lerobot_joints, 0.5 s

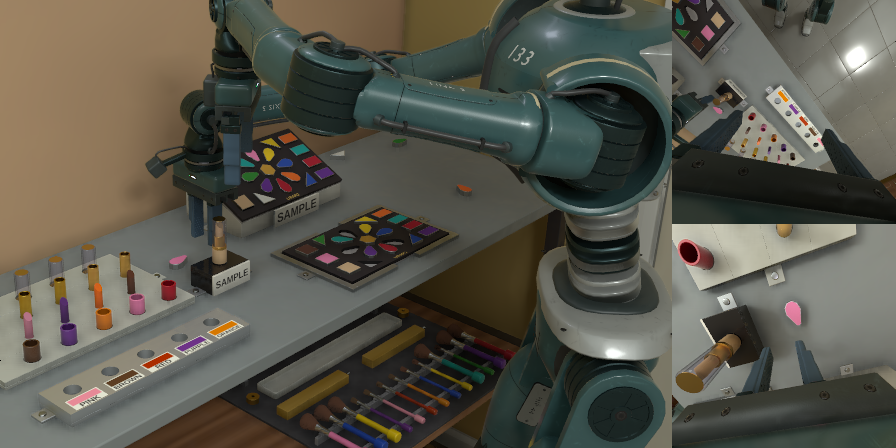R joints 61 28 -65 63 -117 88 -19, 570 -222 896, 0 1 -100, 75 -66 0, 33. L joints 102 14 -92 82 -78 92 -112, 481 17 1125, 0 0 -100, 0 100 0, 110. Torso joints 478. Base. Camera 283 1395 1672, 4 -91 -42, -100 -6 3
{"right_j1.pos": 61.3, "right_j2.pos": 27.8, "right_j3.pos": -64.6, "right_j4.pos": 62.8, "right_j5.pos": -116.9, "right_j6.pos": 87.6, "right_j7.pos": -18.7, "right_grip.pos": 30, "left_j1.pos": 102.2, "left_j2.pos": 14.3, "left_j3.pos": -92.3, "left_j4.pos": 82.0, "left_j5.pos": -78.5, "left_j6.pos": 92.4, "left_j7.pos": -112.2, "left_grip.pos": 100, "t1.pos": 477.9, "forward.pos": 0.0, "left.pos": 0.0, "turn_left.pos": 0.0}

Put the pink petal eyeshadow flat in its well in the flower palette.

{"right_j1.pos": 66.6, "right_j2.pos": 13.8, "right_j3.pos": -66.8, "right_j4.pos": 35.6, "right_j5.pos": -116.3, "right_j6.pos": 80.6, "right_j7.pos": -41.7, "right_grip.pos": 30, "left_j1.pos": 102.2, "left_j2.pos": 14.3, "left_j3.pos": -92.3, "left_j4.pos": 82.0, "left_j5.pos": -78.4, "left_j6.pos": 92.4, "left_j7.pos": -112.2, "left_grip.pos": 100, "t1.pos": 478.0, "forward.pos": -0.1, "left.pos": 0.0, "turn_left.pos": 0.0}
